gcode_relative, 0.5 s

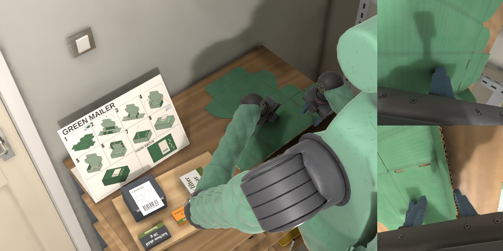R 596 -324 71, 22 9 -97, -96 -15 -23, 56. L 707 -247 15, 11 -61 -78, 10 -78 62, 0. Base. Camera -336 614 1515, 60 -28 -75, -49 -87 -7

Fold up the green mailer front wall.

T1 G91 G1 X38.8 Y4.3 Z2.3 A6.4 B0.7 C1.1 S39.4
T2 G91 G1 X0.0 Y0.0 Z0.0 A0.0 B0.0 C0.0 S5.0
